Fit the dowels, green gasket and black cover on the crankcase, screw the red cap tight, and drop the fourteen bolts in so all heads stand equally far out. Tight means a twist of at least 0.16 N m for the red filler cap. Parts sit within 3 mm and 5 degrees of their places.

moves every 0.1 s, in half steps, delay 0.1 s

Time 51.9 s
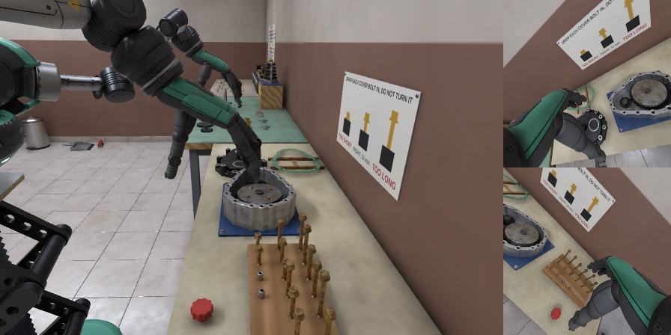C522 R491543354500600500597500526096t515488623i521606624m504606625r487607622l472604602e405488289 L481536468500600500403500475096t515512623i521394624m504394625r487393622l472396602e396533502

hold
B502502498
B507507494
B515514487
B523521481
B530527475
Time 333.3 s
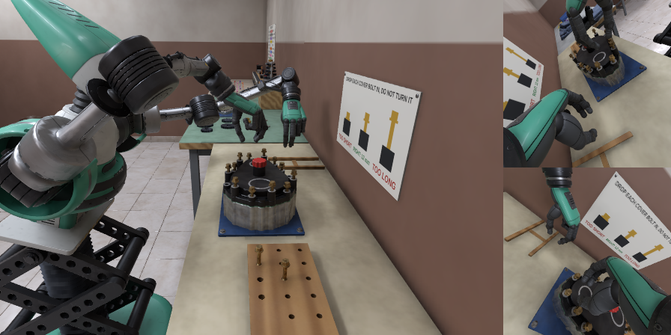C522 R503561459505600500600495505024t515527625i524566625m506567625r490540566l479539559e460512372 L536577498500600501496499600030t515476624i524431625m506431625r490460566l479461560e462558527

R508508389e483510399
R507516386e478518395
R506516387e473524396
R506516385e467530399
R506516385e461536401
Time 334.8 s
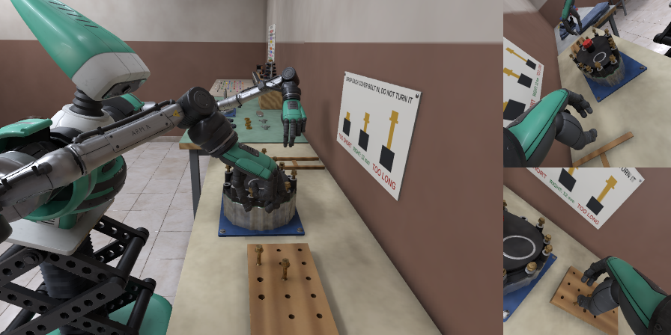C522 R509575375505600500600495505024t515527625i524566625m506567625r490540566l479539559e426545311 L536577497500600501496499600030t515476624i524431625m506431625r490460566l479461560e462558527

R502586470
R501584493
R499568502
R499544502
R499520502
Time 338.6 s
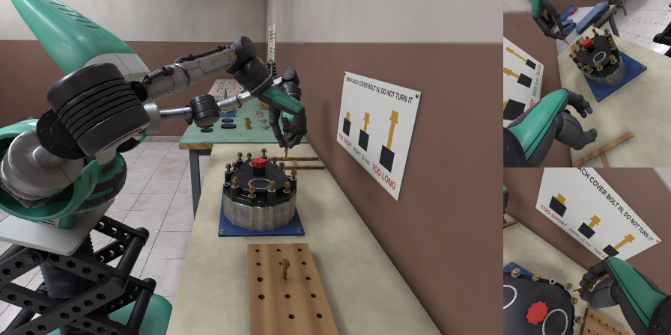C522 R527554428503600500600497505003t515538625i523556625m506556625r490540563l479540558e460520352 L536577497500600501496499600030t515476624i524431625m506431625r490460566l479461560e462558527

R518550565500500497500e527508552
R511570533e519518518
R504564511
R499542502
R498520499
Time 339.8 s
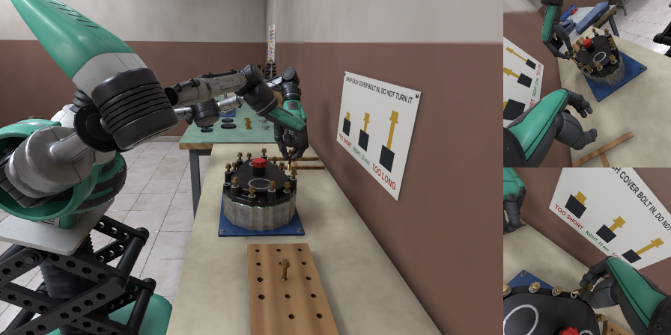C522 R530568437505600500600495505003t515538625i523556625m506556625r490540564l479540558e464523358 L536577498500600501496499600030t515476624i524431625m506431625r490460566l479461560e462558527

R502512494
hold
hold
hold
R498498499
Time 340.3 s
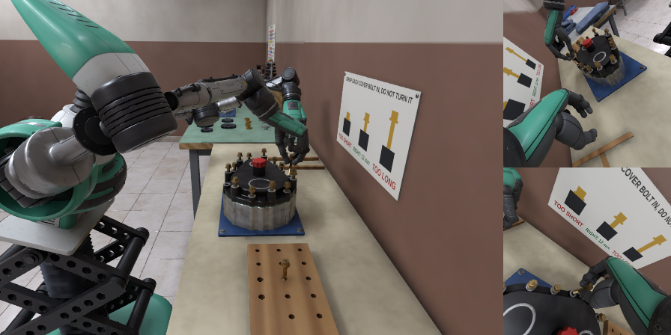C522 R531570436505600500600495505003t515538625i523556625m506556625r490540564l479540558e464524358 L536577497500600501496499600030t515476624i524431625m506431625r490460566l479461560e462558527

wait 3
R498500499
hold
R498504499
R498508499
R498512499
R500516500
R500522500
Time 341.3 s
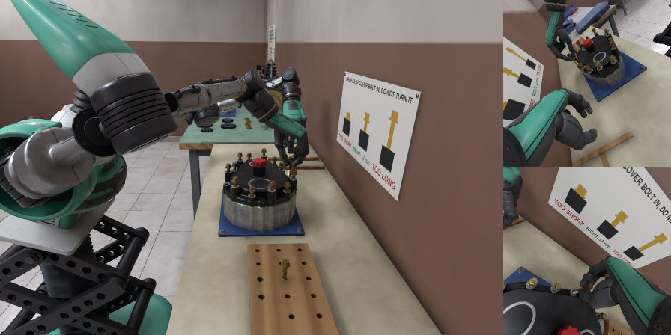C522 R530572435505600500600495505002t515538625i523556625m506556625r490540564l479540558e465525357 L536577497500600501496499600030t515476624i524431625m506431625r490460566l479461560e462558527

R500526500t500499500i500501500m500501500
R498518499
hold
hold
R500498500
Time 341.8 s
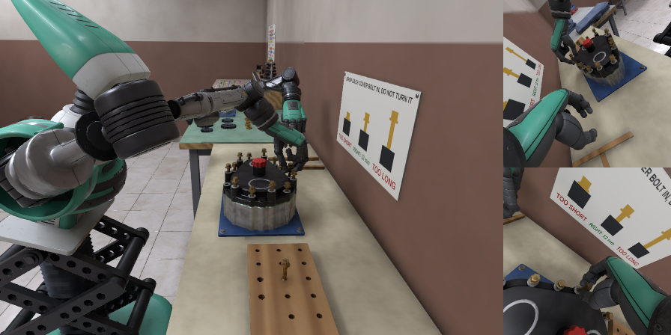C522 R530576435505600500600495505005t515537625i523557625m506557625r490540564l479540558e465526356 L536577497500600501496499600030t515476624i524431625m506431625r490460566l479461560e462558527

hold
Rt500500499i500500499m500501500
Rt500497500i500503500m500504500r500500501l500500501
Rt500493500i500507500m500508500r500500502l500500502
Rt500492500i500507500m500508500
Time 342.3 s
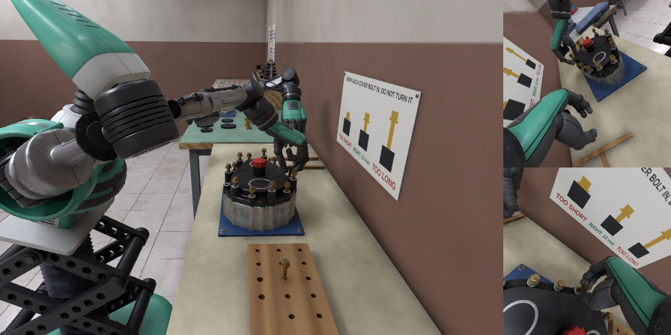C522 R530576435505600500600495505010t515534625i524560625m506559625r490540565l479540558e465526357 L536577497500600501496499600030t515476624i524431625m506431625r490460566l479461560e462558527

hold
hold
hold
hold
hold
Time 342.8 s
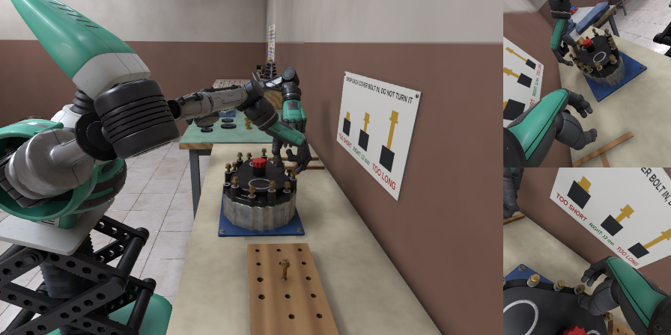C522 R530576435505600500600495505024t515527624i524566625m506566625r490540566l479540560e465526357 L536577497500600501496499600030t515476624i524431625m506431625r490460566l479461560e462558527

hold
R500484500
R500458500e490480505
R498438487
R494436466
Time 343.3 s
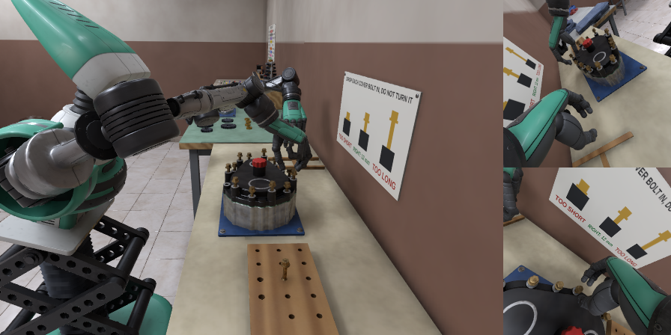C522 R531571435505600500600495505024t515527624i524566625m506566625r490540566l479540560e464523357 L536577497500600501496499600030t515476624i524431625m506431625r490460566l479461560e462558527

R490460437
R488496412
R487522397e463522414
R485532393e456526413
R485532393e450530416
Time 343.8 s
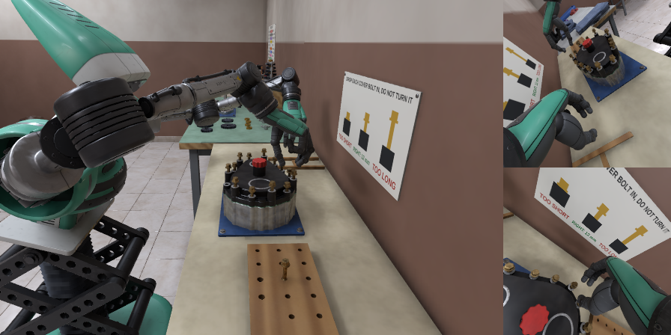C522 R528567416505600500600495505024t515527624i524566625m506566625r490540566l479540560e456526339 L536577497500600501496499600030t515476624i524431625m506431625r490460566l479461560e462558527

R485534393e449540420
R487532392e447544426
R485530393e443542434
R485530393e438544437
R485530393e437546444
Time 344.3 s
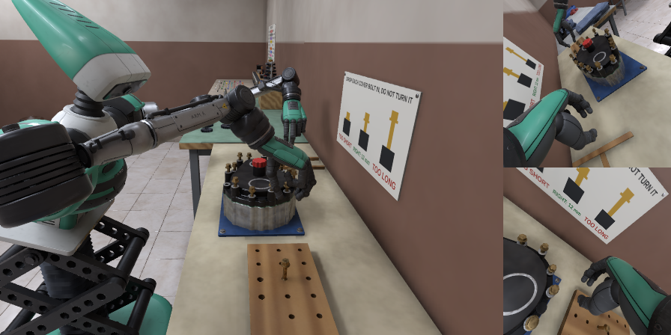C522 R525575389505600500600495505024t515527624i524566625m506566625r490540566l479540560e442537321 L536577497500600501496499600030t515476624i524431625m506431625r490460566l479461560e462558527

R485532393
R485532393
R487540407
R490550434
R494558464
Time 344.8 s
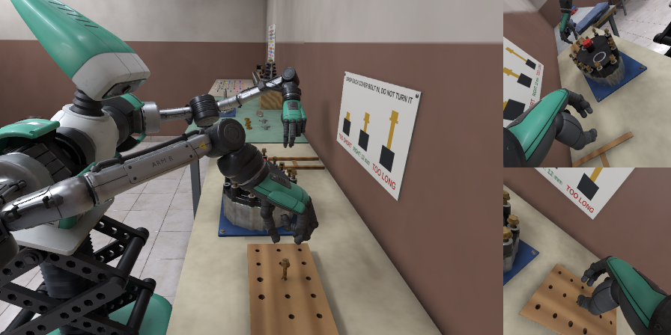C522 R522584364505600500600495505024t515527624i524566625m506566625r490540566l479540560e427549311 L536577497500600501496499600030t515476624i524431625m506431625r490460566l479461560e462558527

R497554485
R498540496
hold
R500504500
hold
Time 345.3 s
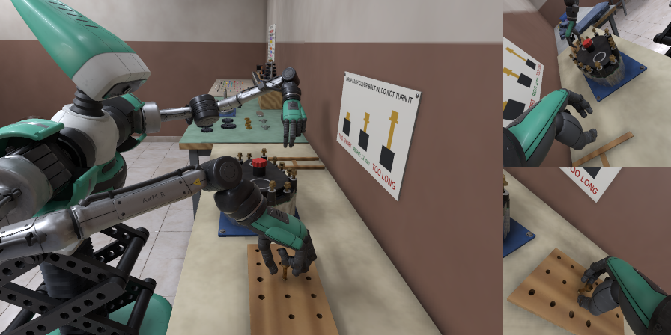C522 R522594361505600500600495505024t515527624i524566625m506566625r490540566l479540560e425551310 L536577497500600501496499600030t515476624i524431625m506431625r490460566l479461560e462558527

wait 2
Rt500506500i500495500m500495500
R500498500
Rt500506500i500495500m500495500
Rt500505500i500495500m500495500
R500500500t501504499i500498499m500498499r500500499
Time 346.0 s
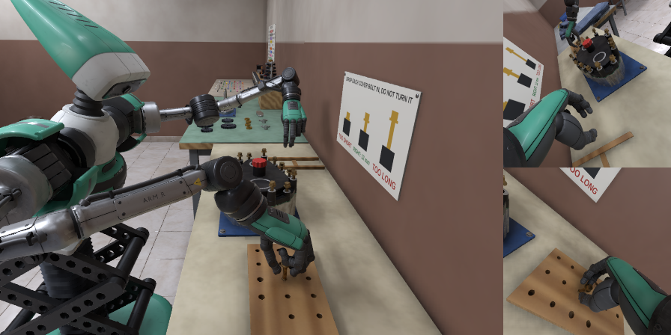C522 R522594361505600500600495505011t515534625i524560626m506560626r490540566l479540560e425551310 L536577497500600501496499600030t515476624i524431625m506431625r490460566l479461560e462558527

Rt500502500i500498500m500498500r499500500
Rt500503499i500498499m500498499r500500499
Rt501506498i499496499m500496499r500500498l500500498
R500498500t500501500i499500500m500499500r501500500l500499500
Rt500503499i500499500m500499500l500500499
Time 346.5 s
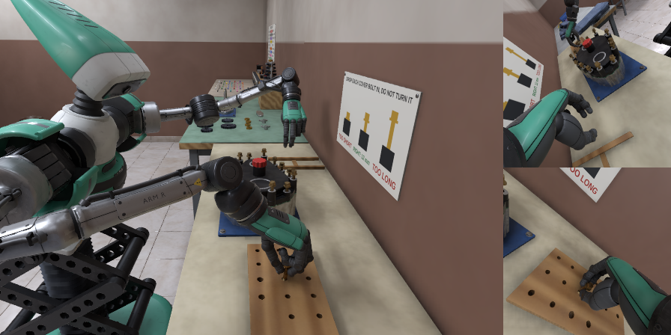C522 R522594361505600500600495505003t515539623i523556624m506557625r490540565l479539559e425551310 L536577497500600501496499600030t515476624i524431625m506431625r490460566l479461560e462558527

R500484500t500506498i500498499m500498499r500501498l500500498
R500458500t501509497i500496499m500497498r499500497l501500497
R499430504m500497498l501501497
R494412510m500496498r500500497e506472508
R484412531i499497499l501501498
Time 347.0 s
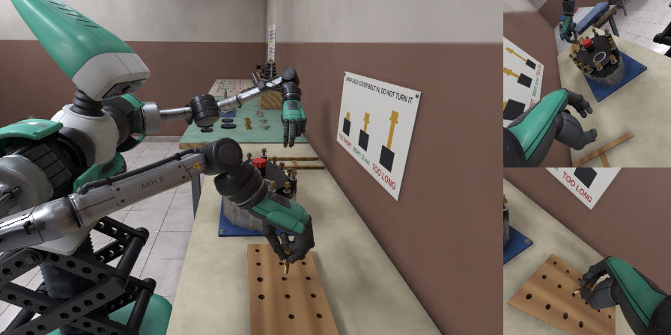C522 R521582362505600500600495505000t516542623i524555624m506556624r490540562l479540555e426549310 L536577497500600501496499600030t515476624i524431625m506431625r490460566l479461560e462558527

R468428562r500500497l500500498
R454446589t500505498m499496499r500500497l500500498
R449454598m499497499l500500498
R450454599502500501500t500504499i500498499r500501497l500501498
R450454599m500498499e532448530
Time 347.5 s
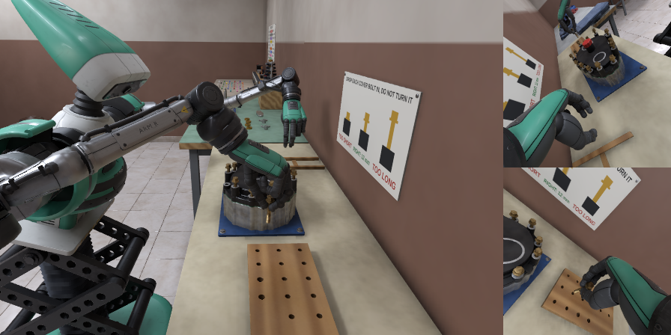C522 R511568382505600500600495505000t516542623i523555624m506555624r490541558l479541552e432540314 L536577497500600501496499600030t515476624i524431625m506431625r490460566l479461560e462558527

R449456598l500501499e537448537
R449456598t500503499r500501499l500501499e543454542
R450456599t499501500i499499500m500499500r499502499e544452547
R451456598t499500500r499501500l500500501e539442556
R451456598t499500500i500500501m501500500r500500502e541446563
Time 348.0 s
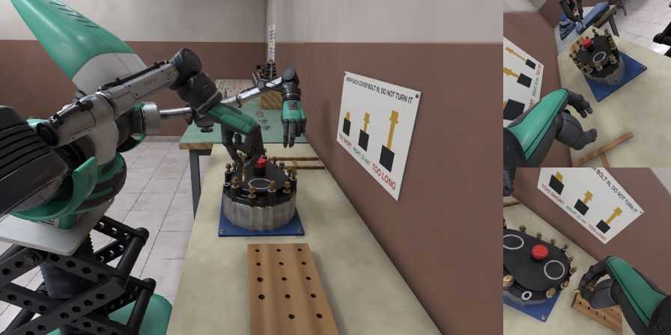C522 R498557406505600500600495505000t515541623i523555624m506556624r490543556l478542551e442527326 L536577497500600501496499600030t515476624i524431625m506431625r490460566l479461560e462558527

R447464599r500499503l501499502e545456567
R456500583t500499500r500499503l501499503
R473548553r500499503l501499503
R488578524r500499503
R495572506m499500500l500499502
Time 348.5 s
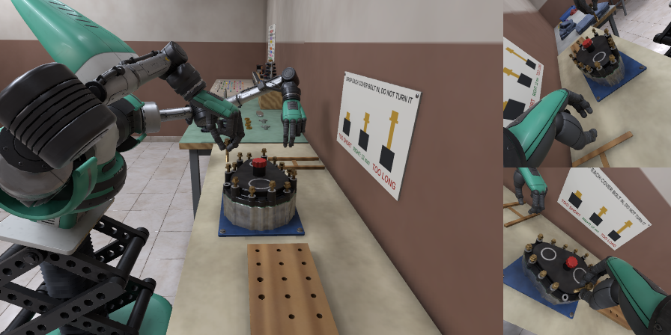C522 R489561423505600500600495505002t515539623i524556625m507556624r490541561l479540555e451522337 L536577498500600501496499600030t515476624i524431625m506431625r490460566l479461560e462558527

R497546500r500500502l500499502
R497520500
R500504500i500501500
Rr500500501
Rt500500501l501500501
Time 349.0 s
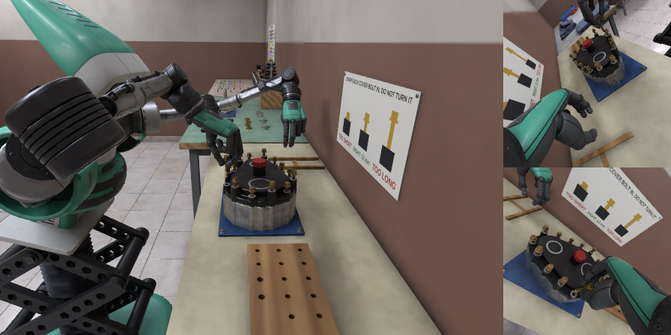C522 R489567423505600500600495505002t515539623i524557625m506556624r490541563l478539557e452524336 L536577498500600501496499600030t515476624i524431625m506431625r490460566l479461560e462558527

Rt500499501m500501501
hold
Rt500499500
hold
hold
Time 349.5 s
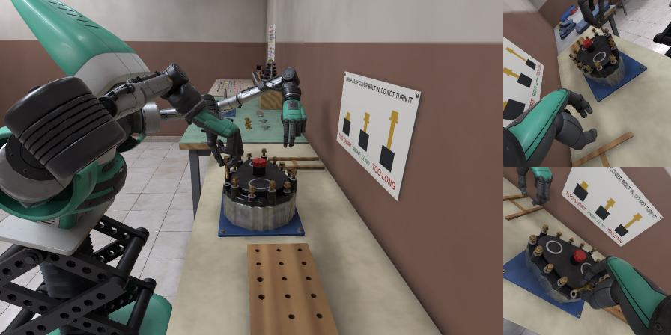C522 R489567423504600500600496505004t515538624i524557625m506557625r490541564l479539558e452524336 L536577498500600501496499600030t515476624i524431625m506431625r490460566l479461560e462558527

R500502494
R499506489
R500510487r500500501
R501512493
hold
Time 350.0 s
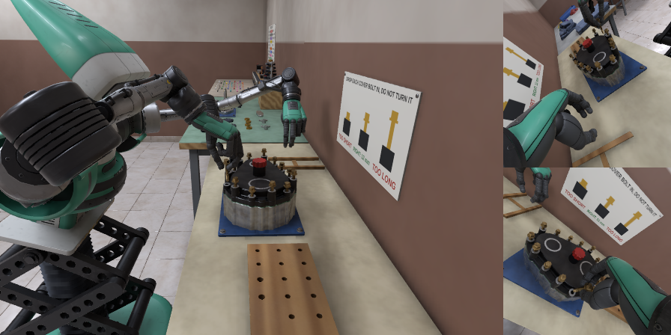C522 R489569421504600500600496505004t515538624i524557625m506557625r490541564l479539558e451525335 L536577497500600501496499600030t515476624i524431625m506431625r490460566l479461560e462558527

R500504500
hold
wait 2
R496498502
R495500503
R496502502e496492505
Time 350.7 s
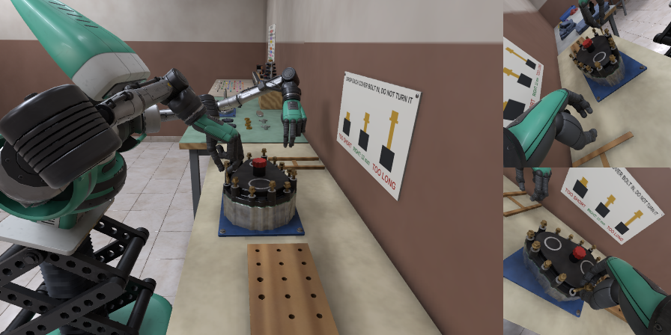C522 R489570422504600500600496505004t515538624i524557625m506557625r490541564l479539558e452526335 L536577497500600501496499600030t515476624i524431625m506431625r490460566l479461560e462558527

R499504502
R500506500
R500508500
hold
hold
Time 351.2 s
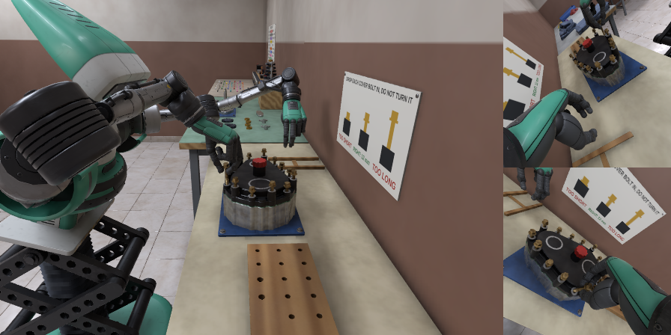C522 R489571422504600500600496505004t515538624i524557625m506557625r490541565l479539558e451525335 L536577497500600501496499600030t515476624i524431625m506431625r490460566l479461560e462558527

hold
hold
hold
R498516499
R498528499
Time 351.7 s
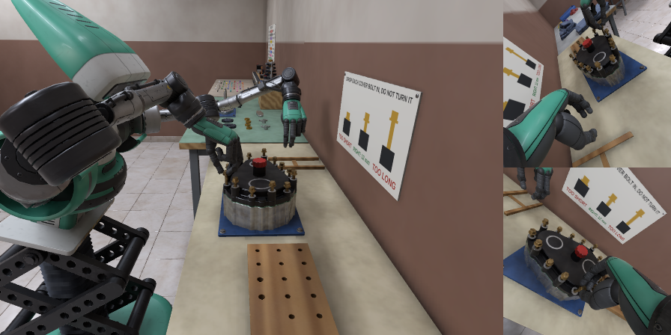C522 R489571422505600500600495505005t515537624i524557625m506557626r490541565l479539558e452525335 L536577498500600501496499600030t515476624i524431625m506431625r490460566l479461560e462558527

R500526500t500499500r500499501l500500502
hold
R497510500i500502501r500500501
hold
Ri500503501
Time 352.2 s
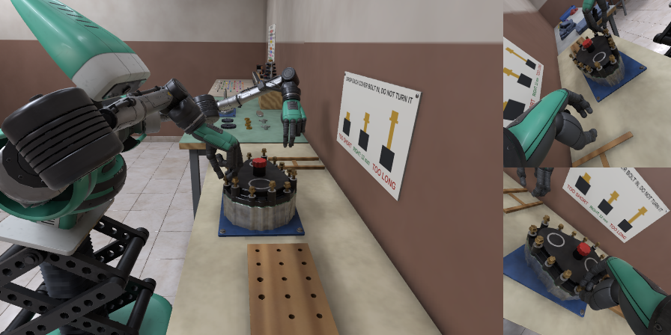C522 R489575422505600500600495505005t515536624i523556625m506557626r490540566l479539560e452526335 L536577498500600501496499600030t515476624i524431625m506431625r490460566l479461560e462558527

Rt500495500i501509501m501506500
Rt500489500i501516500m501511500
Rt500489500i500518500m500511500
Ri500509500m500507500
Ri500501500
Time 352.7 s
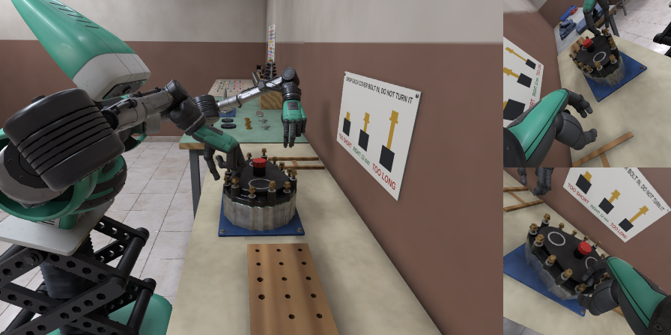C522 R489576422504600500600496505030t515526624i524573625m506568625r490540566l479539560e452527335 L536577497500600501496499600030t515476624i524431625m506431625r490460566l479461560e462558527

Ri500496500
hold
hold
R500484500
R500458500
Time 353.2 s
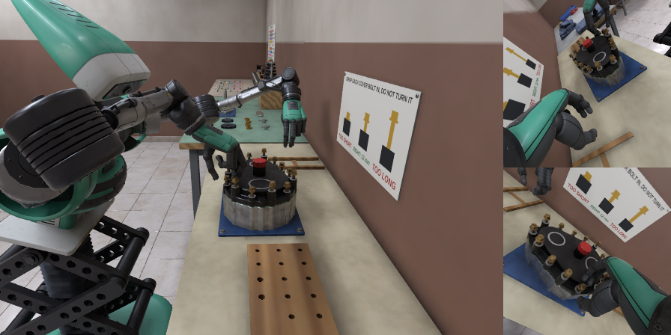C522 R489575422504600500600496505030t515524624i524569625m506569625r490540566l479539560e452526335 L536577497500600501496499600030t515476624i524431625m506431625r490460566l479461560e462558527

R500428497
R502406491e479472500
R510412469
R521442434
R533476405
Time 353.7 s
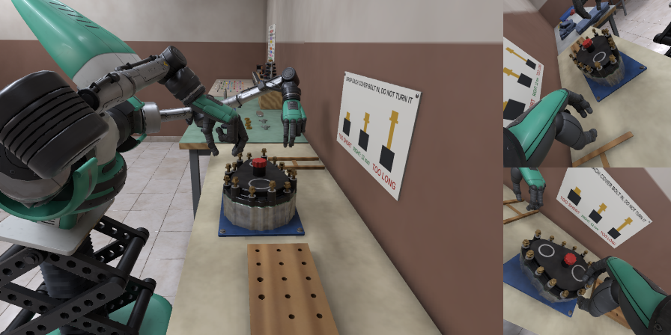C522 R491556416505600500600495505030t515524624i524569625m506569625r490540566l479539560e447524331 L536577498500600501496499600030t515476624i524431625m506431625r490460566l479461560e462558527

R538496393
R538504393e451552440
R537506395e446546446
R535506396
R534506398
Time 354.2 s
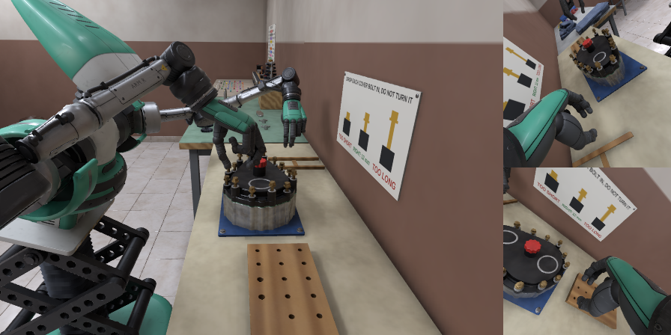C522 R501556389504600500600495505030t515524624i524569625m506569625r490540566l479539560e434536316 L536577498500600501496499600030t515476624i524431625m506431625r490460566l479461560e462558527

R531506411
R523504433
R515502460
R507500482
hold
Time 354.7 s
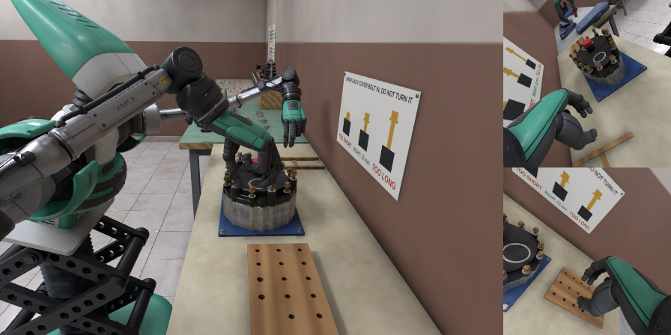C522 R506558375504600500600496505030t515524624i524569625m506569625r490540566l479539560e429543312 L536577497500600501496499600030t515476624i524431625m506431625r490460566l479461560e462558527

hold
hold
hold
hold
hold
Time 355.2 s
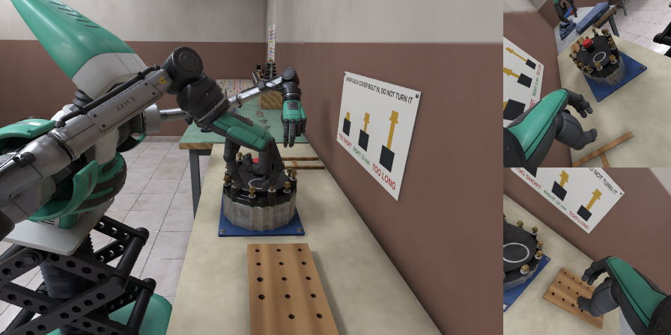C522 R506558375505600500600495505030t515524624i524569625m506569625r490540566l479539560e429543312 L536577497500600501496499600030t515476624i524431625m506431625r490460566l479461560e462558527

hold
hold
hold
hold
hold
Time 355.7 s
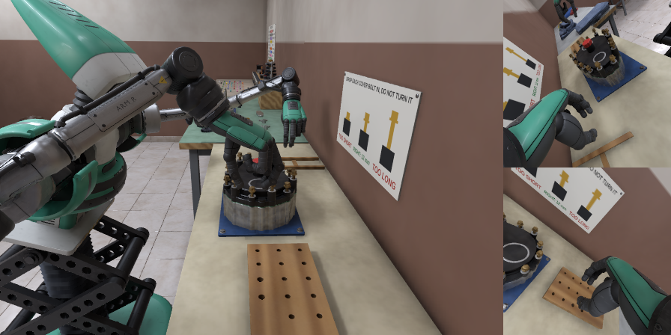C522 R506558375505600500600495505030t515524624i524569625m506569625r490540566l479539560e429543312 L536577497500600501496499600030t515476624i524431625m506431625r490460566l479461560e462558527

hold
hold
hold
hold
hold
